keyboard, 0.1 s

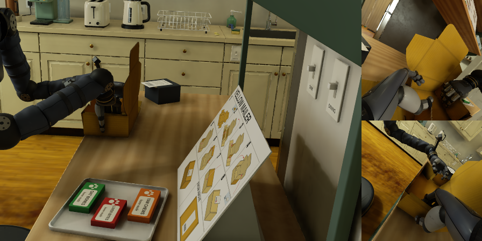R -230 533 1310, 0 100 2, 3 -2 100, 17, tips 16 33 123, 22 65 125, 4 65 124, -12 64 120, -26 62 109. L -217 494 1507, 1 22 -97, -99 15 2, 42, tips 27 -24 123, 24 -81 125, 9 -81 125, -10 -41 65, -21 -39 59. Base. Camera 1425, 2 35 94, 100 -5 0

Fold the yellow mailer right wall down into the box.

R> s1 i3 x15 L> z10
